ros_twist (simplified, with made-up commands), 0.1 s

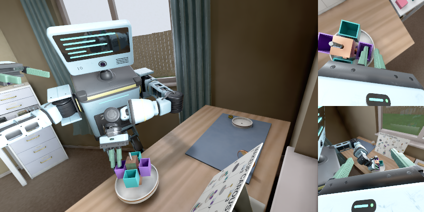R 342 -266 546, 48 81 -34, 87 -49 6, 110. L 452 -119 149, 47 -27 -84, -52 -85 -1, 18. Base. Camera 965 -141 589, -81 42 -40, 51 85 -14

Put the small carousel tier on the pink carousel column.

right_twist: {linear: {x: 0.000, y: 0.000, z: 0.000}, angular: {x: 0.00, y: 0.00, z: 0.00}}
right_gripper: {position: 0.110}
left_twist: {linear: {x: -0.024, y: -0.009, z: 0.186}, angular: {x: -0.01, y: -0.01, z: 0.05}}
left_gripper: {position: 0.018}
cmd_vel: {linear: {x: 0.000, y: 0.000}, angular: {z: 0.00}}
